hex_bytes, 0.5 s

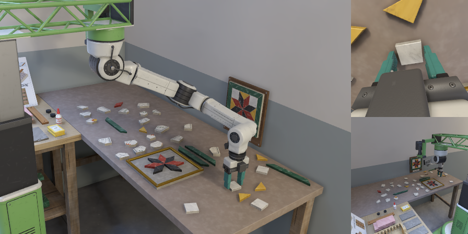R 283 877 1365, 0 100 0, -87 0 -49, 57. Base. Camera 897, 2 40 92, 100 -5 0

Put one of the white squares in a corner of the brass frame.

7FC8037BF7FD7FD800985800800800
